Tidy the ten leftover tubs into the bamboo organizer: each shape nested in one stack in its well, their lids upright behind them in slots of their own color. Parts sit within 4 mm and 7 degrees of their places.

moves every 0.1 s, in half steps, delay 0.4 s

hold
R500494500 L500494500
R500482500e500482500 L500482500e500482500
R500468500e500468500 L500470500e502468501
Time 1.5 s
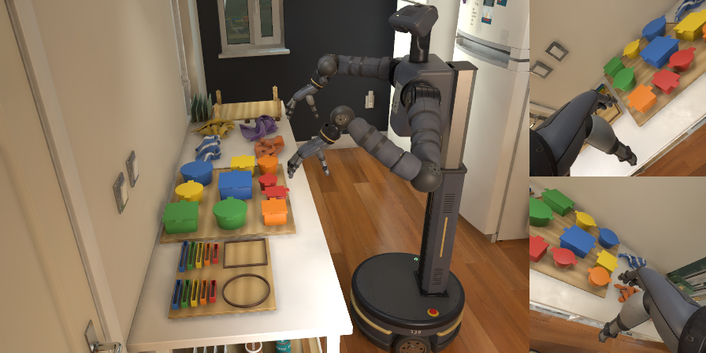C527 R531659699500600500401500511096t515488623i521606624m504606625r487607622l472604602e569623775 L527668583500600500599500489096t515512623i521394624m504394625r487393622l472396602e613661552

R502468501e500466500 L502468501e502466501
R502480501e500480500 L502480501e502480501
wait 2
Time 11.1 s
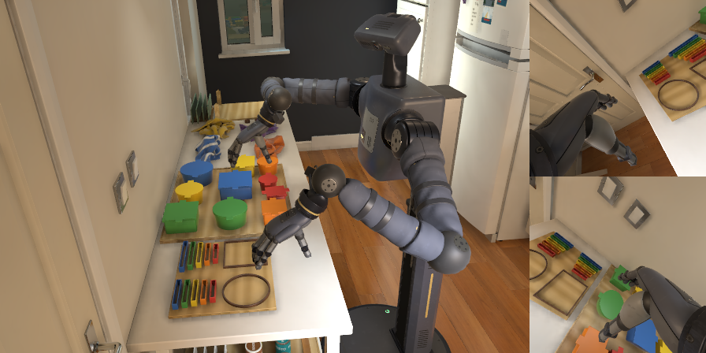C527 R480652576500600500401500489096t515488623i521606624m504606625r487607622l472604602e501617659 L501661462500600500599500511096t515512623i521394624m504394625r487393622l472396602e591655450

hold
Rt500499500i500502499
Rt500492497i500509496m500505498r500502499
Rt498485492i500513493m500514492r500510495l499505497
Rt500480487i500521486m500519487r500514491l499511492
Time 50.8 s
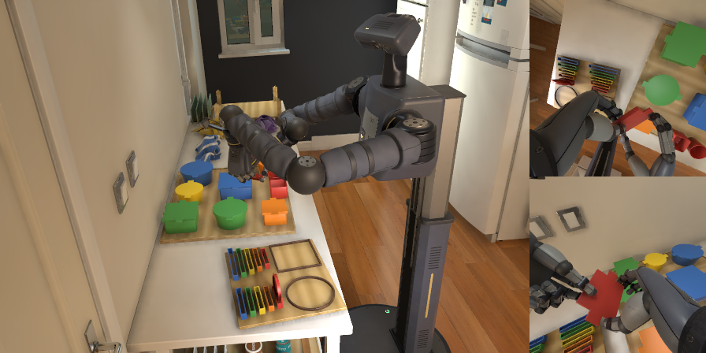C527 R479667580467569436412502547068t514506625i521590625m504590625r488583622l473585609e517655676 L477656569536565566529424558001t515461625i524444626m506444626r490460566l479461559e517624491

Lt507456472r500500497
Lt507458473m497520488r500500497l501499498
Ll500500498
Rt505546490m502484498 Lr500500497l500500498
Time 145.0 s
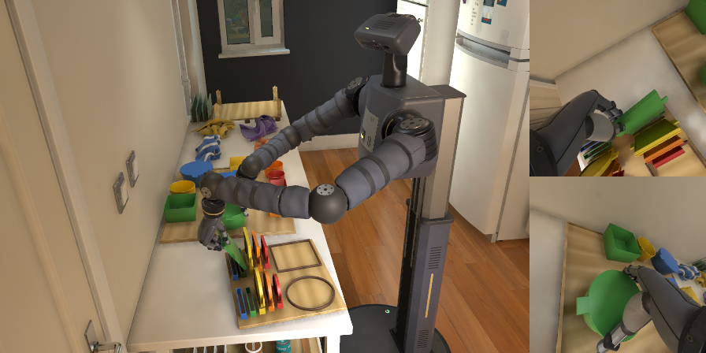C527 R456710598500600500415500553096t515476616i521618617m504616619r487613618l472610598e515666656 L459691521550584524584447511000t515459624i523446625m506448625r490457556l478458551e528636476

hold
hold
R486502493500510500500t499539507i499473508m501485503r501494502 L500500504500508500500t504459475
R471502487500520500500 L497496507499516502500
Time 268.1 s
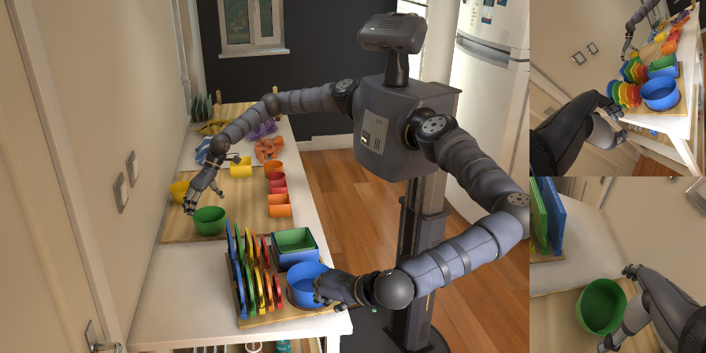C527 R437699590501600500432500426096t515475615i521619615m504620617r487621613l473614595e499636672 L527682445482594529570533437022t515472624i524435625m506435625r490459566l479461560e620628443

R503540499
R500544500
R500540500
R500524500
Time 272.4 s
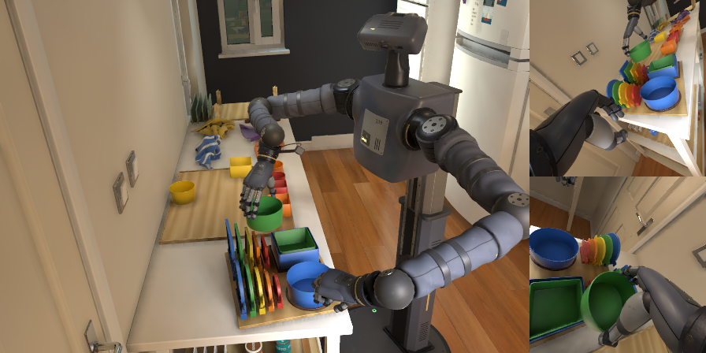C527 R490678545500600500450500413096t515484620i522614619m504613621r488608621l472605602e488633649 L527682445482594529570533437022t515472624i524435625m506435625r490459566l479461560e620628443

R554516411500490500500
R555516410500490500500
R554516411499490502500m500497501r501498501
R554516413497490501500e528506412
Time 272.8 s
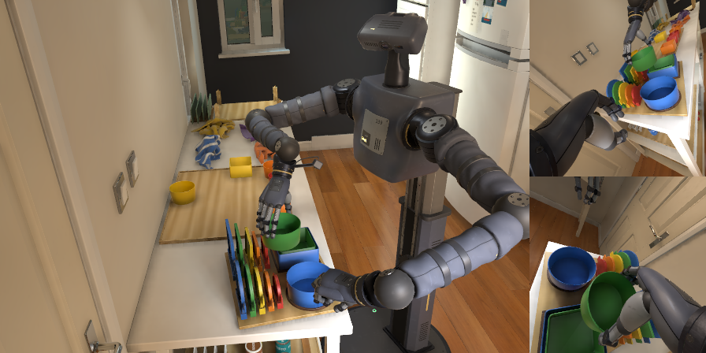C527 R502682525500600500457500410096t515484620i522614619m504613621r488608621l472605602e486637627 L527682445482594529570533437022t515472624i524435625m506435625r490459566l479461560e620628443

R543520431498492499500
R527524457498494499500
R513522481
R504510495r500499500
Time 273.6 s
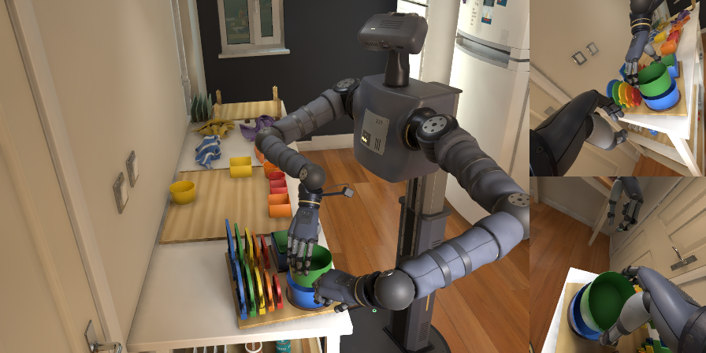C527 R520690497500600500467500405096t515484620i522614619m504613622r488608621l472605602e495643595 L527682445482594529570533437022t515472624i524435625m506435625r490459566l479461560e620628443

hold
R499498504
hold
hold
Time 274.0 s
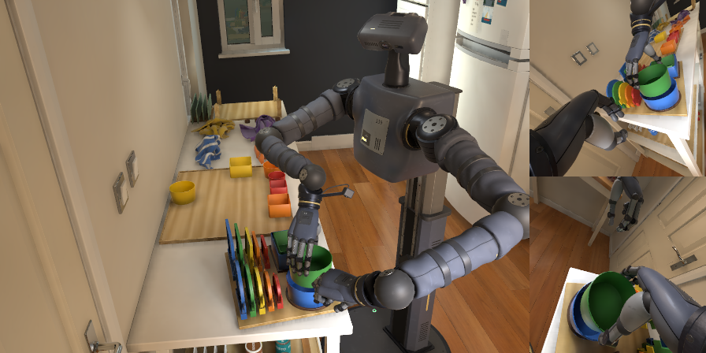C527 R520690497500600500467500406096t515484620i522614619m504613622r488608621l472605602e495643595 L527682445482594529570533437022t515472624i524435625m506435625r490459566l479461560e620628443

R500500500
hold
R502502501t500506501r500498501
R505518504499500502500
R508536507500500506500
R507546505501500509500
R506548500501500509500
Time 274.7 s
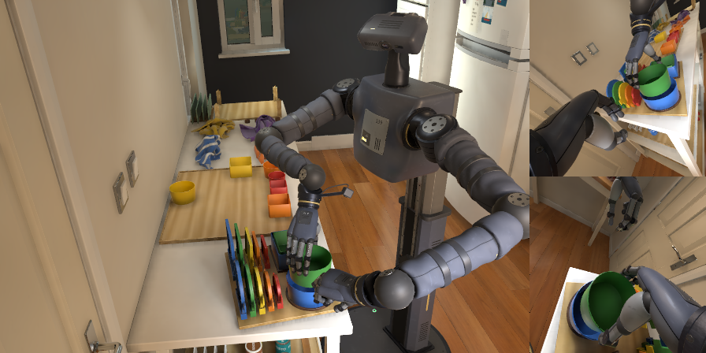C527 R519690497500600500467500406096t515484620i522614619m504613622r488608621l472605602e495643595 L527682445482594529570533437022t515472624i524435625m506435625r490459566l479461560e620628443

R505540498
R503528499501500503500
R500514500
Rt498504501i499491503m500498500r501499500l500501500
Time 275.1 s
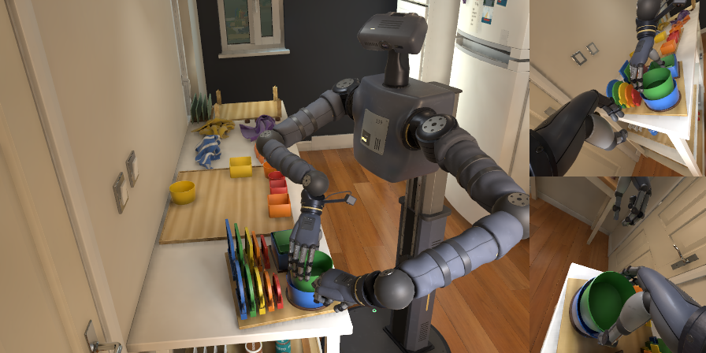C527 R520697498497600500467499406096t516484620i521614619m504613622r488608621l472605602e496647595 L527682445482594529570533437022t515472624i524435625m506435625r490459566l479461560e620628443

Rt499501500i500497501m500499500r501500500
Rt500499500i500501500m500501500r500501500
Rt500498499i500502499m500502499r500502499l500502499
Rt499497498i500503497m500504497r500504498l500503498
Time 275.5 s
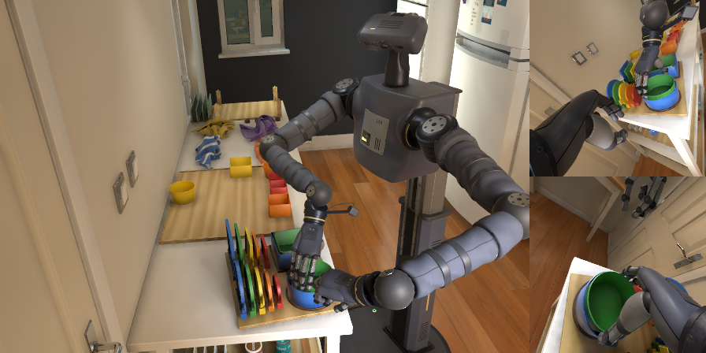C527 R521704498494600501467499406096t516484620i521614619m504613622r488608621l472605602e498650595 L527682445482594529570533437022t515472624i524435625m506435625r490459566l479461560e620628443

Rt502497498i500503497l500503498
Rt499497499i500502499m500503498r500505497l500504497
Rt498497498i500500501m500502499r500508495l500507494
Rt497497499i499499501l500507495
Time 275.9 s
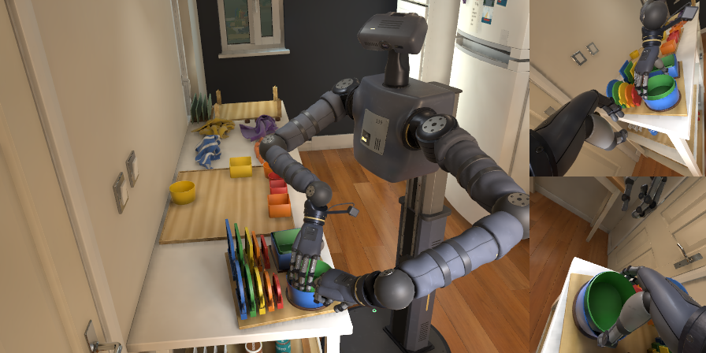C527 R521704498494600501467499405096t516482620i522616618m504614621r488609621l472607600e498650595 L527682445482594529570533437022t515472624i524435625m506435625r490459566l479461560e620628443

Rt498498498
R501496503t501498499
R499474502498500495500t502499499r500500499e490484503
R497452507496500492500t502501501i500496503m500496503r500493504l500496503
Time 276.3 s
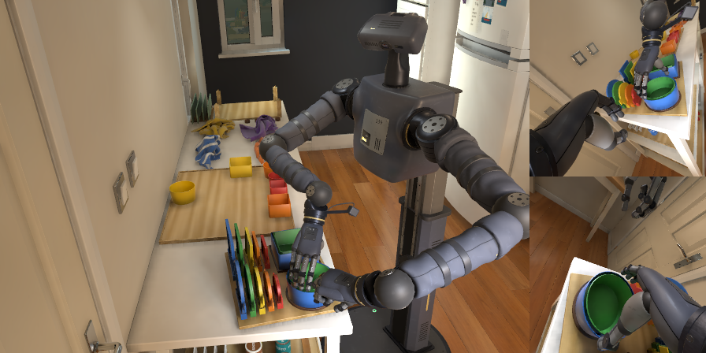C527 R521704498494600500467498406096t514478618i522618617m504618618r488617617l473612597e498650595 L527682445482594529570533437022t515472624i524435625m506435625r490459566l479461560e620628443

R489452536496498492500t501505503i500495503m500495503l500491507
R479466569498496493500i500495503m500495503l500496504
R472484592500496496500i500494503m500495503r500495503l500495504
R469496601501496498500m500495503e473488601
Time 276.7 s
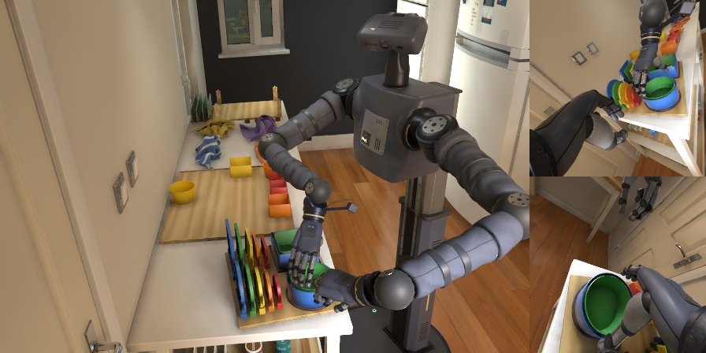C527 R521700498496600499467498406096t515476616i521617617m504618618r488619615l472615594e497649595 L527682445482594529570533437022t515472624i524435625m506435625r490459566l479461560e620628443

R471504602502494501500t500501501i500497502e478484605
R471504602502494501500t500502501
R471502602500494500500i500501500
R471502602501494498500t500507502i500497501m500498501
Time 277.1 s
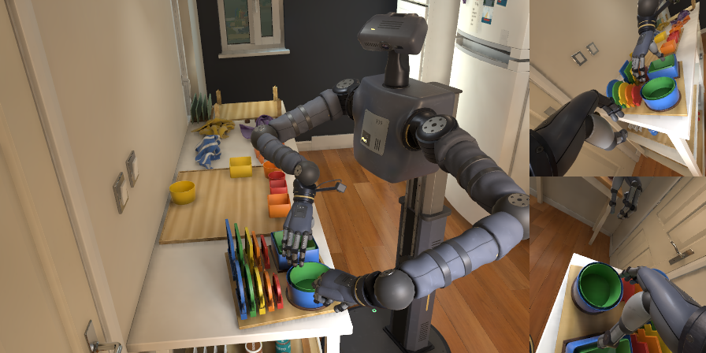C527 R516694514500600498469498405096t515481619i521611621m504612622r488611620l472609599e491646609 L527682445482594529570533437022t515472624i524435625m506435625r490459566l479461560e620628443

R471502602503494499500t500501500i500499500m500499500
R471504602502494501500t500505501i500496501m500498500e518470611
R469504601500494500500t500508502i500495502m500498500e527464610
R469502601501494498500t500510503i500494502m500497500
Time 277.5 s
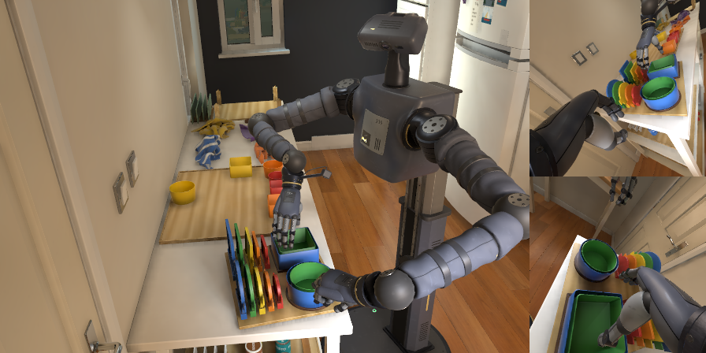C527 R510694536499600498474498404096t515483620i521609622m504609624r488610620l472607601e488643633 L527682445482594529570533437022t515472624i524435625m506435625r490459566l479461560e620628443

R471502602503494499500m500498501
R471502602502496501500t500494499i500505498m500503500
R471502602500496500500t500491498
R471502602500494500500t500491498
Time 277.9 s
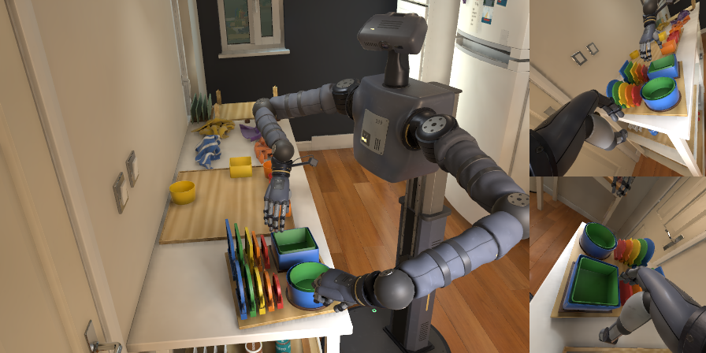C527 R503695558500600498478498402096t515491622i521604624m504606624r488609620l472607601e492637658 L527682445482594529570533437022t515472624i524435625m506435625r490459566l479461560e620628443

R469502601503494499500
R469504601503494499500
R469504601500494500500
R471502602500494500500
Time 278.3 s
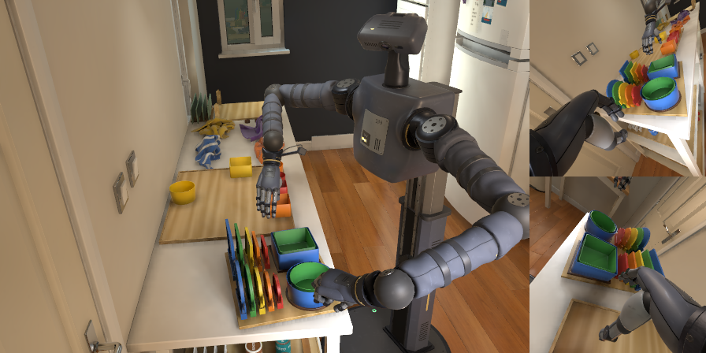C527 R496695581500600498482498402096t515488622i521607623m504608624r488609620l472607601e504630681 L527682445482594529570533437022t515472624i524435625m506435625r490459566l479461560e620628443

R471502602502494501500
R471504602502494501500
R471504602500494500500
R471502602500492500500
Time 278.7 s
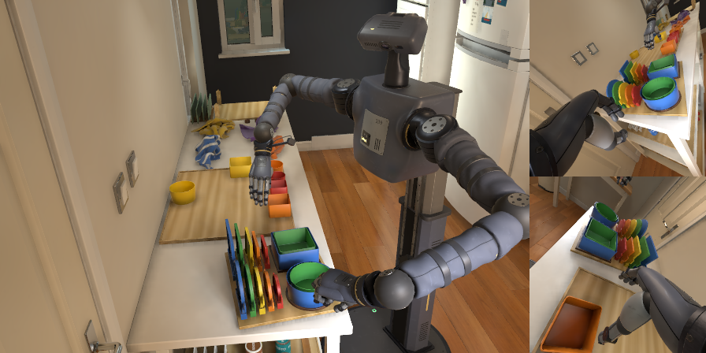C527 R489696603500600499486499401096t515485622i521608623m504609624r488609620l472607601e519624695 L527682445482594529570533437022t515472624i524435625m506435625r490459566l479461560e620628443

R469502601
R469502600503494499500
R471502600503494499500
R471502602502494501500
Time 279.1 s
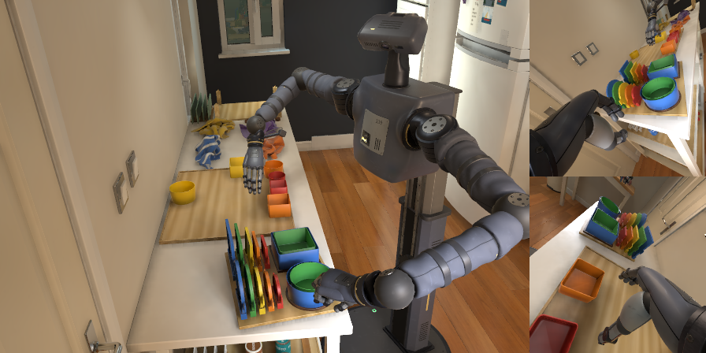C527 R483697625500600499490499401096t515485622i521608623m504609624r488609620l472607601e532620703 L527682445482594529570533437022t515472624i524435625m506435625r490459566l479461560e620628443

R471504602500494500500
R469504601500494500500
R469504601502494501500
R469502601502494501500
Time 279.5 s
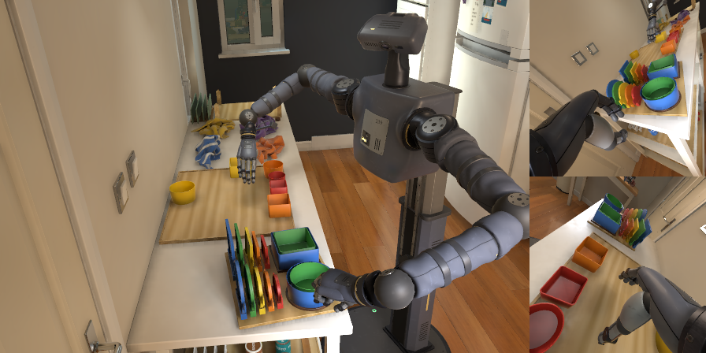C527 R476697648500600499494499400096t515485622i521608623m504609624r488609620l472607601e538618706 L527682445482594529570533437022t515472624i524435625m506435625r490459566l479461560e620628443

R471502602502494501500
R471504602503494499500
R470504598503494499500
R473502590502496501500
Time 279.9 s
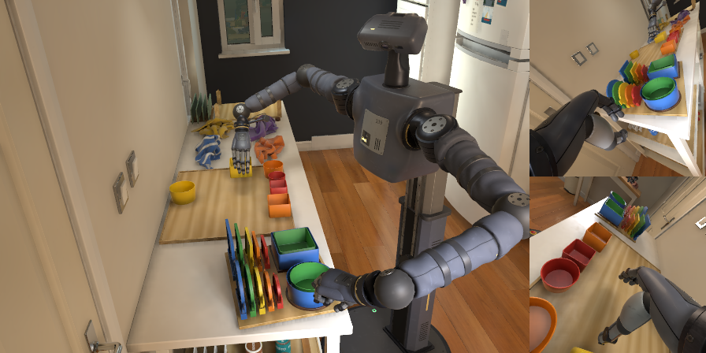C527 R469698670500600499499499400096t515485622i521608623m504609624r488609620l472607601e537618706 L527682445482594529570533437022t515472624i524435625m506435625r490459566l479461560e620628443

R480502571502496501500e457512478
R486502550e463508480
R491500524
R497500507
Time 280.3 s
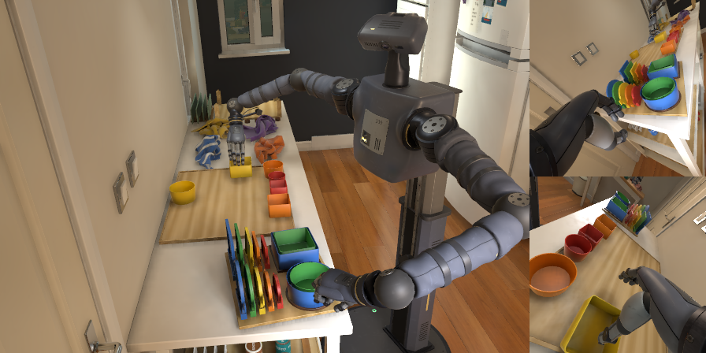C527 R463698692500600499503499400096t515485622i521608623m504609624r488609620l472607601e530621702 L527682445482594529570533437022t515472624i524435625m506435625r490459566l479461560e620628443

hold
hold
hold
hold
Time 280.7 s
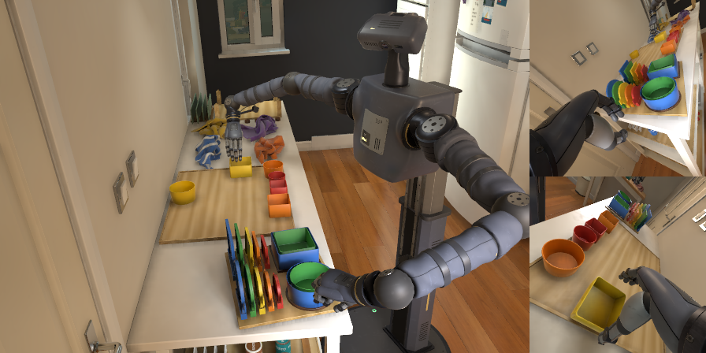C527 R460698701500600500505500400096t515485622i521608623m504609624r488609620l472607601e523623698 L527682445482594529570533437022t515472624i524435625m506435625r490459566l479461560e620628443

Lt505498501i500495501m500499500
Lt528486497i501481501m500488503r500501507l500500501
Lt547467485i503448492m500455503r498493532l500500514
Lt546450468i503437480m499436493r494453554l493477540
Lt521443457i502445472m498431476r491408534l481434536
Lt496452461i500471479m498457477r493407503l481422514
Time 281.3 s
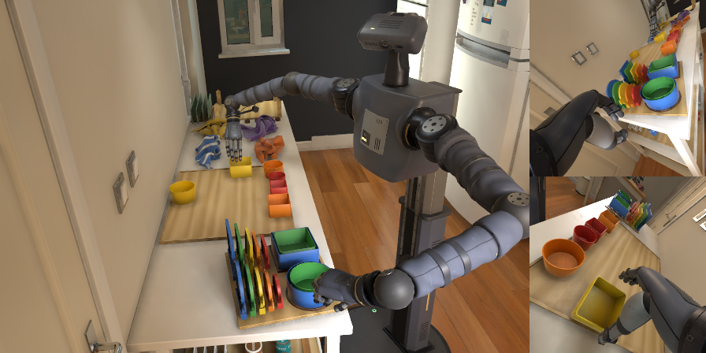C527 R460698701500600500504500400096t515485622i521608623m504609624r488609620l472607601e523623698 L527682445482594529570533437023t518471625i524432626m506434625r490459566l479461560e620628443

Lt491473477i500488488m499480486r499443482l486438486
Lt495491492i498500500m499497497l496474484
Lt499508506i493522518m499519512r501506504l499493494
Lt493523514i490555529m499571515r503545517l502520513
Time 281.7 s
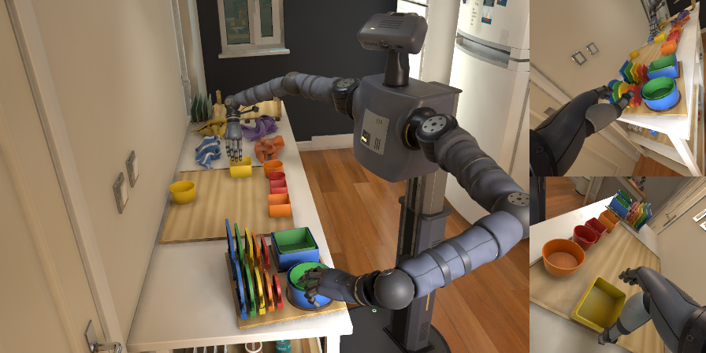C527 R460698701500600500504500400096t515485622i521608623m504609624r488609620l472607601e523623698 L527682445482594529570533437037t569416589i527365605m505362615r482396621l467422605e620628443

Lt481536513i493582522m501598482r506587497l511562512
Lt468544502i497572507m502580454r507586460l517578482
Lt471535494i501542498r505552451l515558462
Lt479523493i500513498r502514467
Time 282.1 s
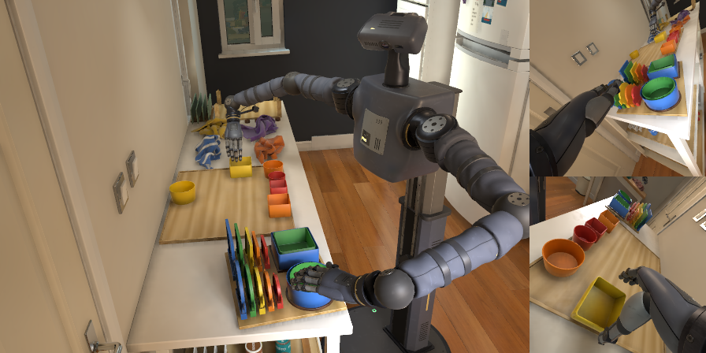C527 R460698701500600500504500400096t515485622i521608623m504609624r488609620l472607601e523623698 L527682445482594529570533437021t560402579i522370610m504363615r483367607l459380588e620628443

Lt490511495i500502499m501501494r501502490l504503485
Lt496502498r500500494l501501494
R500506500 L495504513t499501499i500503499r500500495l500500495
R500520500 L489512536500498500500t499501499r500499496
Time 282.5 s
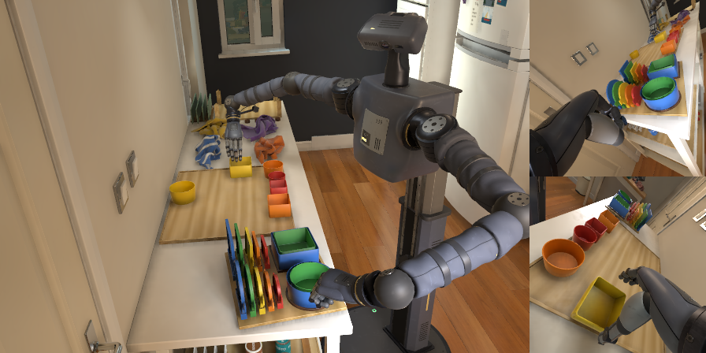C527 R460698701500600500504500400096t515485622i521608623m504609624r488609620l472607601e523623698 L527682445482594529570533437000t529449585i517448626m506456578r490460575l476461572e620628443

R498532499 L481520561
R498536499 L474526580500496500500
R500532500 L471530589
R500528500 L470530593500496500500
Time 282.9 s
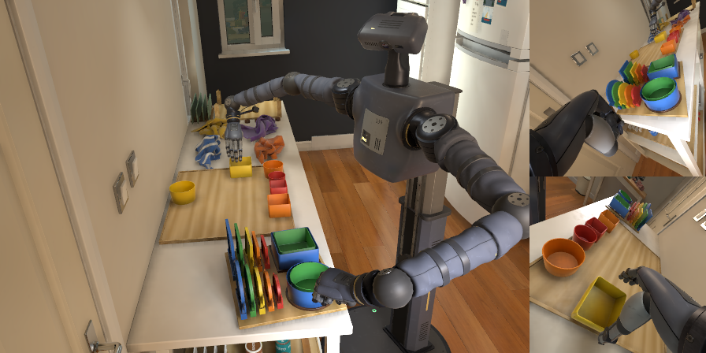C527 R460699701500600500504500400096t515485622i521608623m504609624r488609620l472607601e523623698 L526683447482594529570533437000t522455581i517452624m506457575r490460567l478462561e620628443

R500520500t500508503i500494503m500491501r500491501l500493504 L470530593500496500500
Rt500511503i500491503m500489501r500488501l500491505 L470530593500496500500
Ri500490502m500490501l500493504 L471530589500496500500e466516500
Rt500502501i501500500m500502501r500499500l500499501 L474528588e466514500
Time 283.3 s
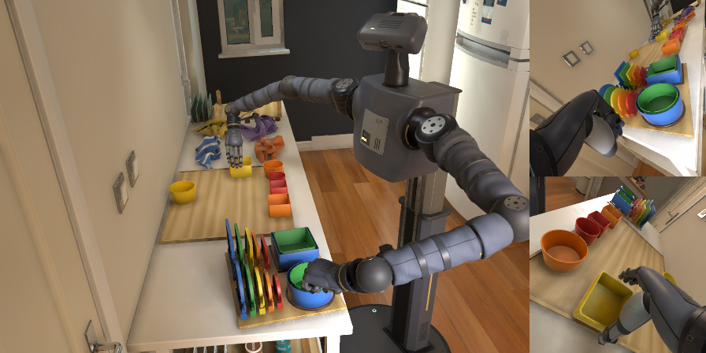C527 R460707700500600500504500400096t515485622i521608623m504609624r488609620l472607601e520626696 L520689465482594529572533439000t521456580i517453624m506457575r490460566l478462560e620630443

Rt500507502i500501500m500502501 L478530571499498502500e465516502
Rt500513503i500499501m500501501 L485540546
Rt500511503i500495502r500497501 L491544524500498500500
Rt500512503i500491503m500495500r500495501l500499500 L492538516
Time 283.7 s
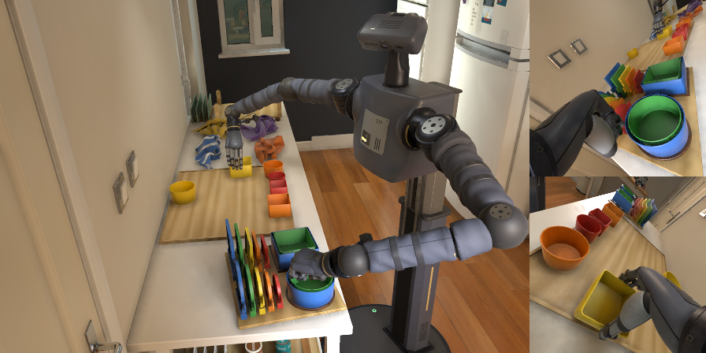C527 R460709700500600500505500400096t515490623i521601625m504601625r488601621l472599605e519628695 L514695485481594528574532441000t521456580i517453624m506457575r490460566l478462560e614634443

Rt500511502 L488526508
Rr500496501 L484512503
Ri500493502m500498500 L487500501
Rt500514504i500494502r500498500 L494498500
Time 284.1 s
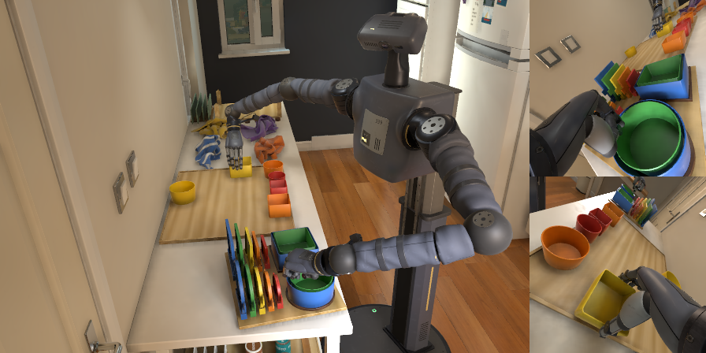C527 R460708701500600500504500400096t515492624i521605624m504604626r488603621l472599605e519628695 L510704494481594528574532441000t521456580i517453624m506457575r490460566l478462560e607639444

R501502503 L501500498
L506500500
L508486501
L506464500
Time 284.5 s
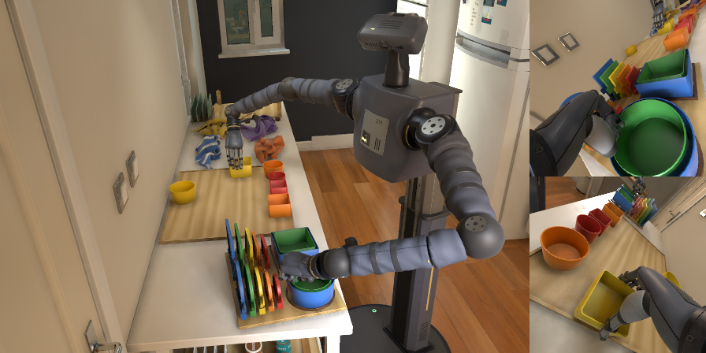C527 R460708700500600500505500400096t515490623i521603625m504602626r488602622l473595607e519628695 L508706495481594528574532442000t521456580i517453624m506457575r490460566l478462560e604641445

L508448484500492500500
L518446462500482500500
L529452438500474500500
L536460426500470500500
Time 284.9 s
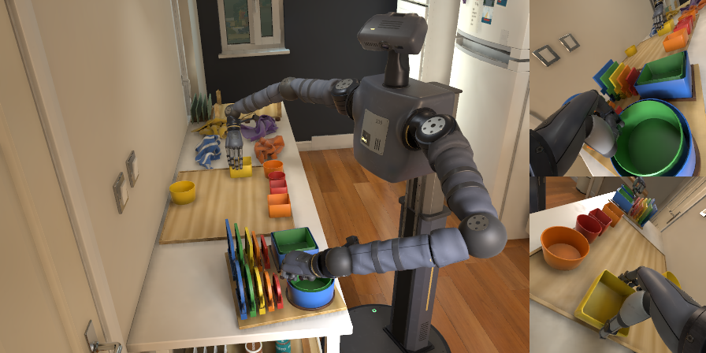C527 R460708700500600501505501400096t515491624i521604625m504603626r488602621l473595607e519628695 L509704495481594528574532442000t521456580i517453624m506457575r490460566l478462560e605640444

L538464420500468500500
L536464420500466500500
L536466421500466500500
L534468425500470500500
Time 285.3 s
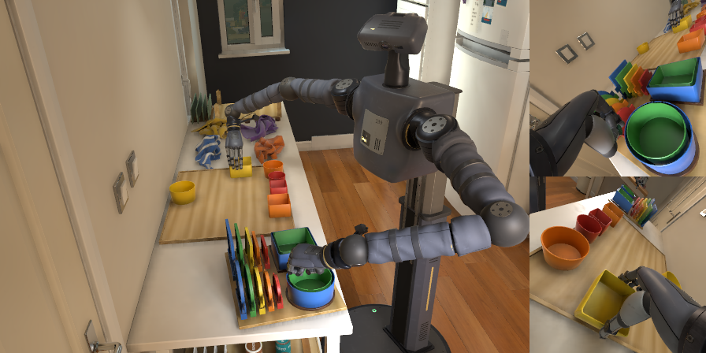C527 R460708700500600501505501400096t515492624i521604625m504603626r488602621l473595607e519628695 L513693485477594524582532453000t521456580i517453624m506457575r490460566l478462560e614633443

L528474436500474500500
L521480455500480500500
L512488473500488500500
Ri499493502m500497500r500496501
